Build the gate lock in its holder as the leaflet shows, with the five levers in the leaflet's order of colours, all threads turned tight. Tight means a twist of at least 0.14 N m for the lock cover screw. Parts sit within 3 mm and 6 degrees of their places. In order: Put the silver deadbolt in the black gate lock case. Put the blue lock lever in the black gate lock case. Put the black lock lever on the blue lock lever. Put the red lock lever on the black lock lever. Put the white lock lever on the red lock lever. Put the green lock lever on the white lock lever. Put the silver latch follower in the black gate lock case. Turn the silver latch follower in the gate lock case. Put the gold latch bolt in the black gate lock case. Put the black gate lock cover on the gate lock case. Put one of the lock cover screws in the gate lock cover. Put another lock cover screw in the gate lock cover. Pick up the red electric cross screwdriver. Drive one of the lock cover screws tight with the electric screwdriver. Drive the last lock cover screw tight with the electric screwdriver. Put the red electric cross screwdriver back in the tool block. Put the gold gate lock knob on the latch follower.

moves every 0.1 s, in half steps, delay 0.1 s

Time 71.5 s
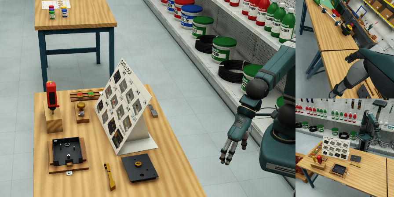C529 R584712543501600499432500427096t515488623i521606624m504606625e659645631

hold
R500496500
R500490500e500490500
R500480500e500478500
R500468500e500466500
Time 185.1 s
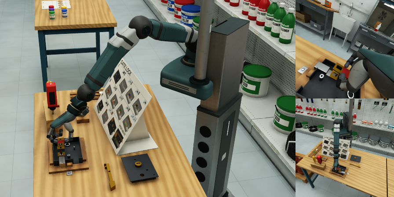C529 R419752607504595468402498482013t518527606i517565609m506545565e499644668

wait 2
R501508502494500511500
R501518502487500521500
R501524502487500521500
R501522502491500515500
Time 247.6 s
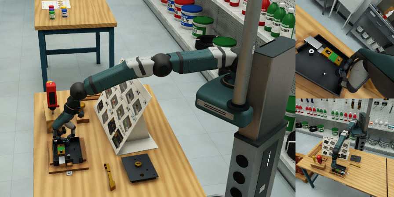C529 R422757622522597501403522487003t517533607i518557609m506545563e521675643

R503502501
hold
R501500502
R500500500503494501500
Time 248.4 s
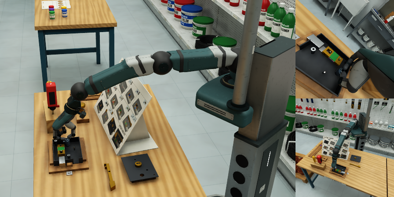C529 R422757622520598506404520481003t517533607i518557609m506545563e521673643

R502506499501498502500
hold
Rt500507495i503488491
hold
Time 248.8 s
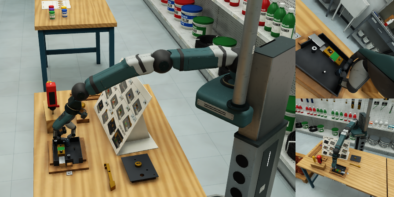C529 R422757622518598507404519479003t517533607i518557609m506545563e521671643

hold
R501502502
R501498502
R500496500501498506500
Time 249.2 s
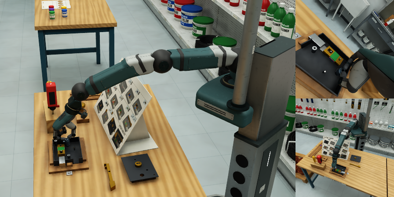C529 R422757623518598507404519479003t517533606i518557608m506545563e521671643

R502494499499496513500
R504494500499496518500
R504494500499496518500
R502496499498498512500
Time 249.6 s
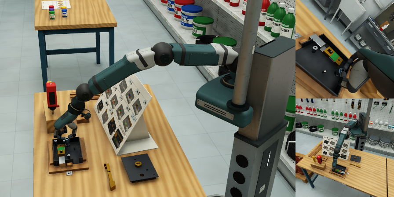C529 R422757622509599507403510476003t517533607i518557608m506545563e522663643

R500498500
hold
hold
R498500501500502496500
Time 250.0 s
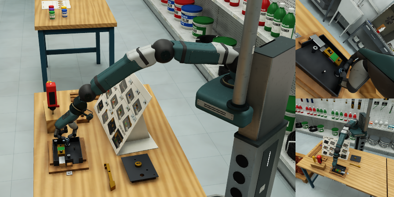C529 R422756622505600506403507476003t517533607i518557608m506545563e522659643

R498502501501504491500
R499504503
R501502502
R502500499500500500500
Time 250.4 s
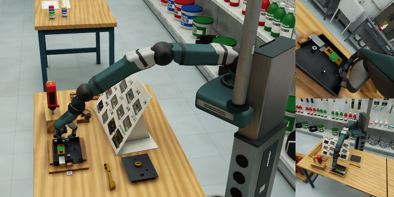C529 R422757623509599506403510477003t517533607i518557608m506545563e522662643

hold
R500502500
hold
R501500502
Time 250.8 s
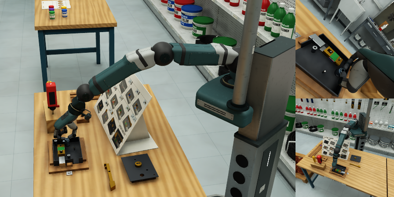C529 R422757623509599506403511477003t517533607i518557608m506545563e522662643

hold
R498500501
hold
R499500498
R501500497
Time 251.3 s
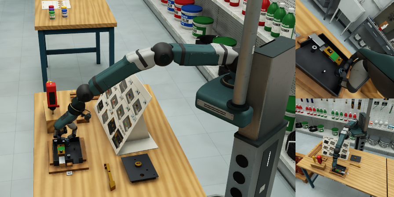C529 R421757623509599506403511477003t517533607i518557608m506545563e522663643

R502502499
hold
R501502502
R501502502
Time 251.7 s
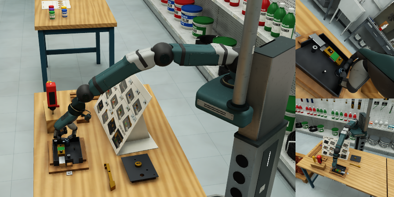C529 R422758623509599506403511477003t517533607i518557608m506545563e522663643

hold
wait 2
R500500500
R500502500
hold
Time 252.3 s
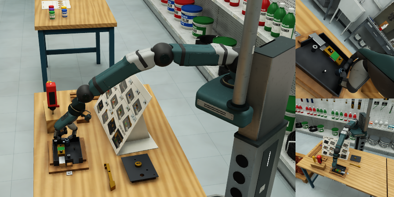C529 R422758623509599506403511477003t517533607i518557608m506545563e522663643

hold
Rt499506497i502488493
Rt499504497i502490494
Rt499503498i502491495
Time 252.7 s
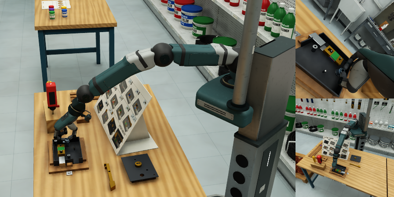C529 R422758623509599506403510477003t517533607i518557608m506545563e522663643

Rt499502498i502492496
Ri501493496
Rt499501498i501494497
R500500500498502501500
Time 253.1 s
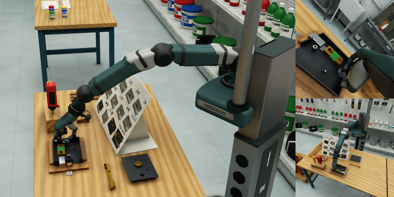C529 R422758623509599506403510477003t517532607i519557608m506545563e522663643

R503500501493510505500t500501498i501495497
R503500503487520510500m500500501
R504500505475534513500
R504502505466546512500
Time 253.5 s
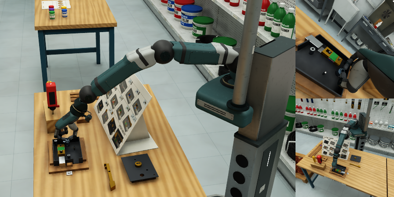C529 R422758623505600498401504487004t517532607i519556608m506545563e522660643

R504502505463550509500t500501499m500500501
R504504505459550507500
R504504505458548509500
R504504505459544511500i501496498m500500501
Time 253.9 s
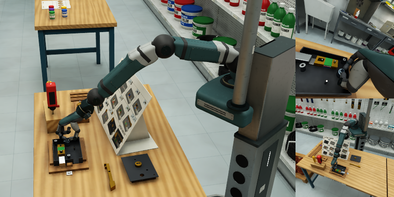C529 R422759622492595470403499523004t517532607i519556608m506544564e523655645

R503504503465534510500
R503504503476524510500
R503502501487512505500
hold
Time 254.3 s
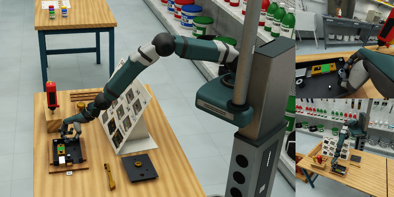C529 R422759622476585453411500545004t517532606i519556608m506544565e523653646

hold
R500502500500500500500
Ri500497498
Rt500501500i500499500
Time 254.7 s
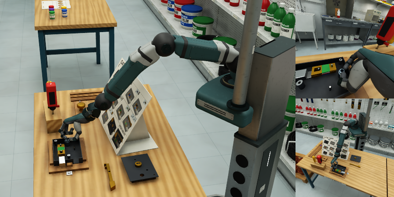C529 R422759622476585453411500545004t517532606i519556608m506544565e523653646

Rt500499500i500501500
Rt500496500i500503500
Rt500494500i500505500
Rt500493501i499511500m500499504
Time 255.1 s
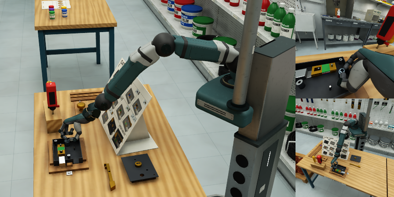C529 R422759622476585453411500545007t517530606i519558608m506544565e523653646

Rt500497500i499509500m500500506
Ri499506500m500499507
Rm500500505
Rt500501500m500500503
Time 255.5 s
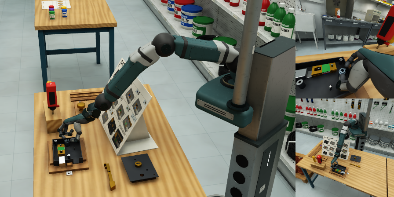C529 R422759622476585453411500545015t517525607i518566607m506544571e523654646

Ri499502500m500500502
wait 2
R498498501512490497500i499502501
R498496501523478492500
R497496499535466490500i499502501
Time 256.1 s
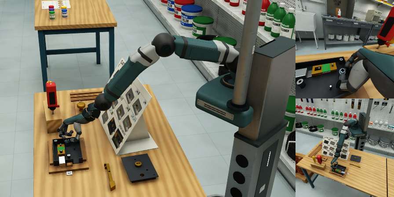C529 R422759622478586455410499543014t517526607i517567607m506543574e523654646

R496496495543454488500
R496496495545448489500i500499500
R496496495545446494500
R498498494543444499500
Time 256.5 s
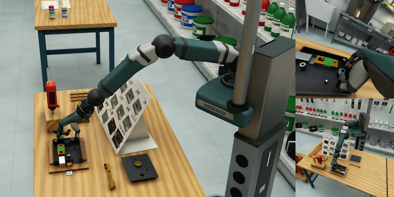C529 R422759623497598482400499508015t517526607i517568608m506543574e523656644

R498498494544442505500
R499498494543442510500
R501498493542442512500
R501498493541444519500
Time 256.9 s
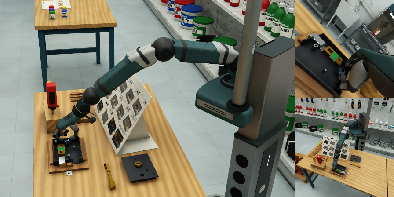C529 R421758623496600509405499470014t517526607i517568608m506543574e523657643

R502498495540446522500
R503500497533456521500
R503500497525470518500
R504500498513484510500
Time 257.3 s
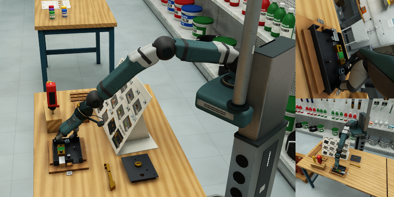C529 R421758622474591531423500436014t517526607i517568608m506543574e524655641

R502500499
hold
R500500500500500500500
hold
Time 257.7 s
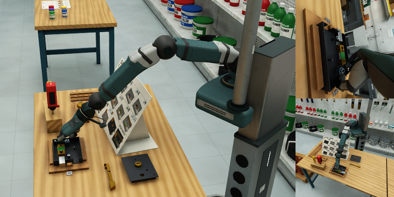C529 R421758622468588534428500431014t517526607i517568608m506543574e524654641

Rt501505500i501495500
hold
Ri501494500
Ri500494500
Rt500501500i500495500
